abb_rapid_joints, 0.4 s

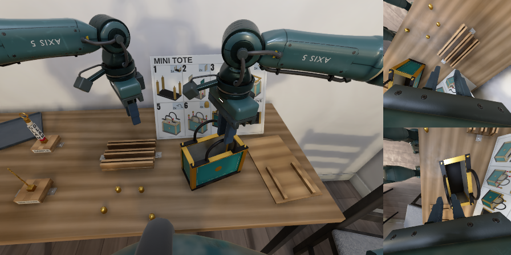R joints 97 41 -89 114 -83 93 -31, 403 -139 208, 0 0 -100, 97 24 0, 21. L joints 107 21 -107 80 -73 82 -10, 520 86 200, 0 0 -100, 91 41 0, 34. Torso joints 390. Base. Head -9 43. Camera 111 -13 522, 72 -11 -69, -15 -99 0
T_ROB_R: MoveAbsJ [97.0,41.4,-88.5,113.7,-82.8,93.5,-31.5], vmax, fine, tool0;
T_ROB_R: g_MoveTo 20.7;
T_ROB_L: MoveAbsJ [106.6,21.0,-107.3,80.4,-72.7,81.7,-10.2], vmax, fine, tool0;
T_ROB_L: g_MoveTo 33.7;
Set_torso [389.9];
Set_base [0.0,0.0,0.0];
Set_head [-8.8,43.4];

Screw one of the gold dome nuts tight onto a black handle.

T_ROB_R: MoveAbsJ [100.9,51.6,-84.8,125.4,-76.5,97.3,-29.1], vmax, fine, tool0;
T_ROB_L: MoveAbsJ [106.6,31.5,-114.8,99.3,-77.9,72.4,24.6], vmax, fine, tool0;
Set_torso [390.8];
Set_base [-0.1,0.0,0.0];
Set_head [-8.9,43.4];
